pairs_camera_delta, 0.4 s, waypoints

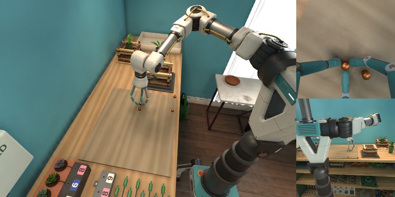R -45 24 953, -3 70 71, -18 70 -70, 18, tips 0 -17 200, 13 7 199, -13 7 199. Base. Camera 721, 3 -70 -71

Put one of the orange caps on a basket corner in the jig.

position x=+1 y=-21 z=-14 rotation rx=+0.1 ry=-0.1 rz=+0.1 grip=-18 thumb thumb_x=+0 thumb_y=+11 thumb_z=-3 index index_x=-12 index_y=-7 index_z=-4 middle middle_x=+12 middle_y=-7 middle_z=-4 | base forward=+0 left=-1 turn_left=+0.0
